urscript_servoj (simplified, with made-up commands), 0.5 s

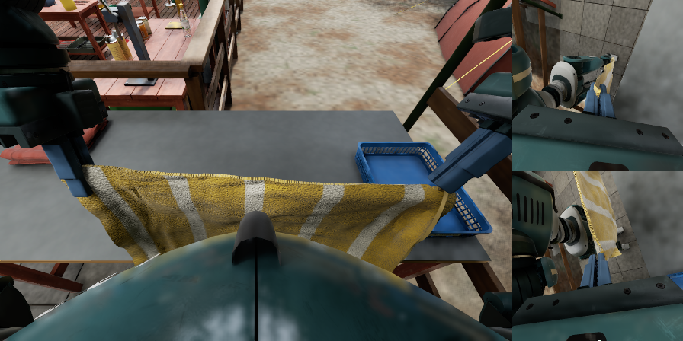R joints 97 81 -73 127 -39 95 -20, 250 -227 1225, -32 50 -80, 89 -12 -44, 3. L joints 111 61 -89 127 -48 106 -18, 256 221 1204, -39 -1 -92, 92 -1 -39, 3. Torso joints 506. Base. Head 0 52. Camera 104 0 1427, 62 0 -79, 0 -100 0
right: servoj([1.6897, 1.4152, -1.2800, 2.2218, -0.6854, 1.6588, -0.3470])
right: rq_move(248)
left: servoj([1.9376, 1.0571, -1.5606, 2.2117, -0.8344, 1.8546, -0.3065])
left: rq_move(248)
set_torso([0.506])
set_base([0.000, 0.000, 0.0000])
set_head([0.0001, 0.9076])

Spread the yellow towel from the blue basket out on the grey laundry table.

right: servoj([1.6854, 1.4342, -1.2804, 2.2421, -0.6533, 1.6640, -0.3187])
right: rq_move(255)
left: servoj([1.9610, 1.0613, -1.5908, 2.2344, -0.8010, 1.8492, -0.2896])
left: rq_move(254)
